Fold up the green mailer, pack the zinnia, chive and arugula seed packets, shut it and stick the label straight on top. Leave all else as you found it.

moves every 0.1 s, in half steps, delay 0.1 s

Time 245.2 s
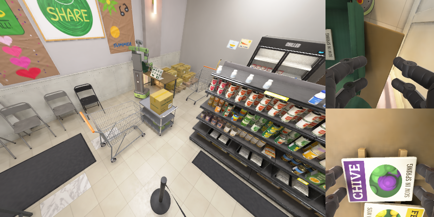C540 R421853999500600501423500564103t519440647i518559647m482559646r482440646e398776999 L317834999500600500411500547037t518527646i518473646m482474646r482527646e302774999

Rt500504501i500495501m500494501r500507501
Rt500507501i500487501m500486501r500513501
Rt500510501i500484501m500484501r500516501
R500496498i500486501r500516502
R500488500
R498474500
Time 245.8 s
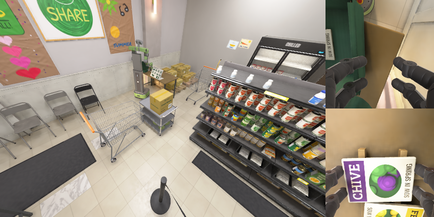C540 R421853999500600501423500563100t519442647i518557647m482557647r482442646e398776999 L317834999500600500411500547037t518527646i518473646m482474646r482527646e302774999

R498458498e498496498
R500448498r500515501e500496498
R500464498
R500484498
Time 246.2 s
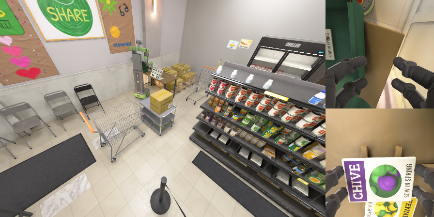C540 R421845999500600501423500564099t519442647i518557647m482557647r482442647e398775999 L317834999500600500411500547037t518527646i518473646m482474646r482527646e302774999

hold
hold
hold
hold
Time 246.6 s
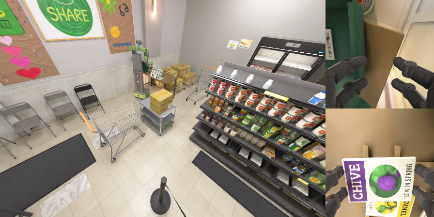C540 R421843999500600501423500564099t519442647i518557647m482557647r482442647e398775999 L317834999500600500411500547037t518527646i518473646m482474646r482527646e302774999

R489492460500496500500
R476484425500494500500
R457474415500494500500
R446462430500494500500
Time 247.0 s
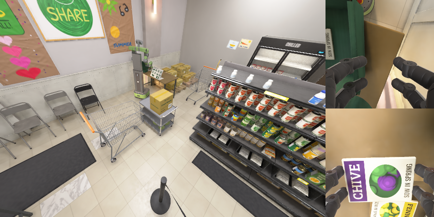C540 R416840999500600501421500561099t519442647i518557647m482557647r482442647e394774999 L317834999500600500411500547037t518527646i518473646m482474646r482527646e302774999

R433460452498494500500
R423464472498494500500
R416474493498494500500
R412482507500494502500
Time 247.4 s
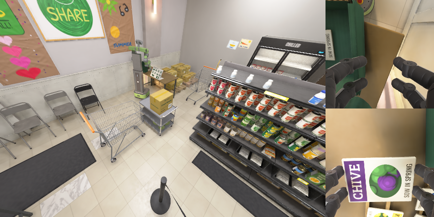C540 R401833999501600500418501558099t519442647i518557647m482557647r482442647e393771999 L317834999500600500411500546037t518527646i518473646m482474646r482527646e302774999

R407488519500494502500
R401492525500494502500
R399494531500494502500
R401496535500494502500
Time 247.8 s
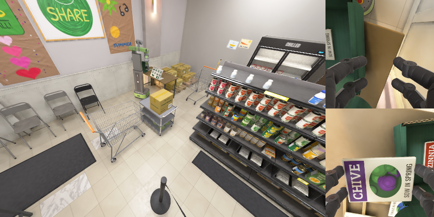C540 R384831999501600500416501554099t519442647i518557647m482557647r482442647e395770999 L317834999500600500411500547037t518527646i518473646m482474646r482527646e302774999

R407496541500494502500
R415500543500494502500
R421504544500494502500
R425508544500494502500
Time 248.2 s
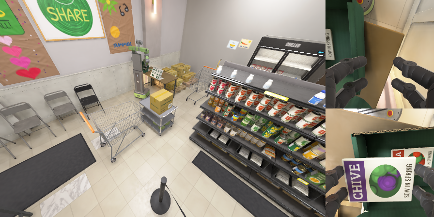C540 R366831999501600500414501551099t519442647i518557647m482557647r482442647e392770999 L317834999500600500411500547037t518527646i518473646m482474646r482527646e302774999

R429510548500494502500
R437520544500494502500
R461548529
R484576510
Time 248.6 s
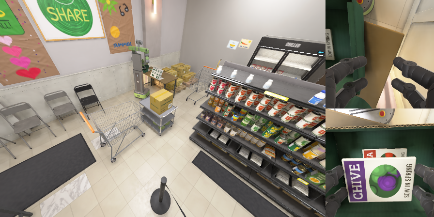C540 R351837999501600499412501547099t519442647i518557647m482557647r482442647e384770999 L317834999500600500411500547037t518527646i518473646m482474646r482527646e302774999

R498580500
R502566498
R502548498
R502532496t500506501i500490501m500489501r500511501
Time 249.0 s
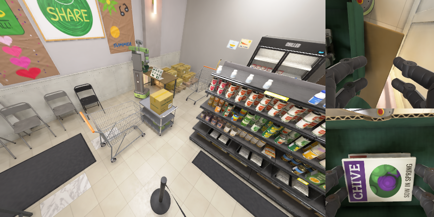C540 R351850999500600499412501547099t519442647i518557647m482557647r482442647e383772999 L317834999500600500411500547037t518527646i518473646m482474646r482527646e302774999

R502516496502500500500t500502500i500497500m500496500r500504500
Rt500499500i500501500m500501500r500499500
Rt500499500i500501500m500501500r500499500
R500498498t500498500i500502500m500502500r500498500
Rt500498500i500502500m500502500r500498500
